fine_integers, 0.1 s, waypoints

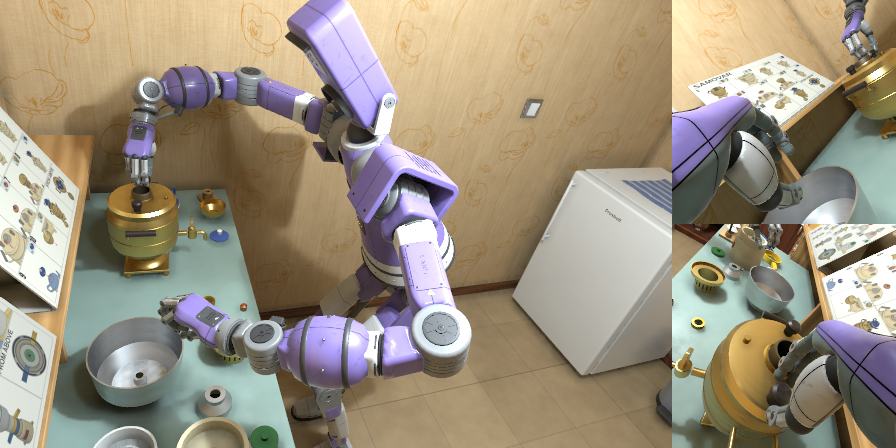R 560 -257 247, 0 0 -100, 30 95 0, 29, tips 15 24 124, 24 69 125, 6 69 125, -10 40 66. L 509 232 201, 46 -45 -77, -54 54 -64, 34, tips 15 -23 124, 24 -71 125, 6 -71 125, -10 -40 66. Base. Camera 527 893 909, -35 -75 -56, -93 32 16
56008,-25715,24660,4763,31014,4,2941,1524,2444,12390,2383,6879,12527,618,6891,12503,-995,4025,6605,50896,23241,20140,-10455,25188,-9145,3368,1508,-2256,12405,2412,-7114,12533,613,-7133,12489,-995,-4033,6598,0,0,0

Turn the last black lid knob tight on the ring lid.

56054,-25677,24642,4766,31050,-44,2101,1526,2859,12389,2383,6379,12527,617,6494,12503,-992,4027,6553,50916,23211,20112,-10414,25272,-9142,3352,1494,-2260,12405,2413,-7103,12531,657,-7220,12457,-998,-4033,6607,-2,-2,0
